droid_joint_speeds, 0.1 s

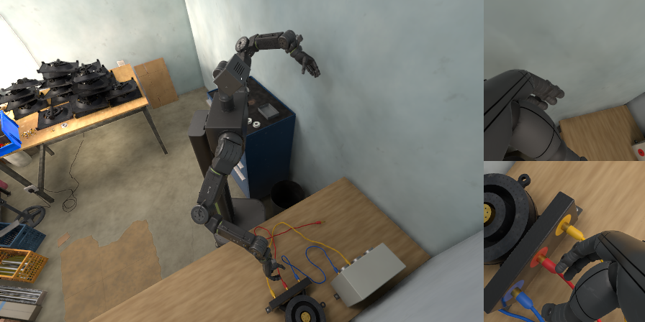R joints -34 32 36 102 33 -60 129, 310 -573 136, 79 8 -61, -44 -62 -64, 35, tips 13 15 104, 20 63 106, 6 63 106, -8 34 55, -18 33 50. L joints -1 111 35 117 118 -58 97, 444 226 671, 20 -82 -54, -83 -43 36, 81, tips 13 10 103, 18 -89 104, 3 -89 105, -11 -90 102, -24 -88 86. Torso joints 921. Base. Camera 250 -856 1296, -12 63 -77, 99 9 -8

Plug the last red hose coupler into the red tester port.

[-0.01, 0.01, 0.01, 0.01, 0.01, -0.01, 0.00, 0.57, 0.000, 0.000, 0.000, 0.000, 0.000, 0.000, 0.000, 0.000, 0.000, 0.000, 0.000, 0.000, 0.000, 0.000, 0.000, 0.00, 0.00, 0.00, 0.00, 0.00, 0.00, 0.00, 0.00, 0.000, 0.000, 0.000, 0.000, 0.000, 0.000, 0.000, 0.000, 0.000, 0.000, 0.000, 0.000, 0.000, 0.000, 0.000, 0.000, -0.001, 0.001, 0.02]
